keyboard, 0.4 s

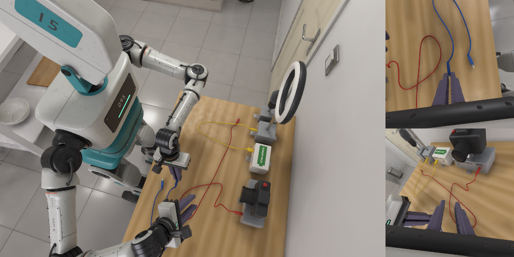R -21 811 120, 42 74 53, 13 52 -84, 27. L -84 902 235, 7 97 -24, -95 14 28, 7. Base. Camera 1827, -2 89 46, 100 2 0

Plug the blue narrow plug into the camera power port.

L> d48 r3 s5 k6 e23 l11 x7
